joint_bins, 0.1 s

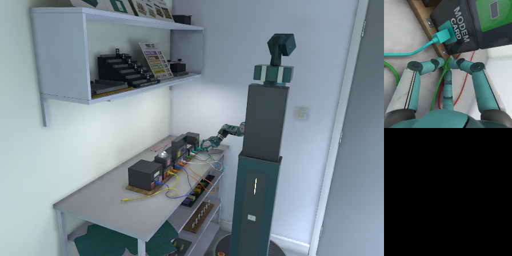R joints -51 31 49 45 -89 -10, 281 511 866, -12 81 -57, 81 41 41, 16, tips 0 -18 152, 9 5 148, -17 10 152. Torso joints 750. Base. Camera -1651 -214 1671, 88 37 -30, 40 -91 4

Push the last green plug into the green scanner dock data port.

128 128 128 128 128 128 23 128 128 128 127 128 128 128 128 128 128 128 128 128
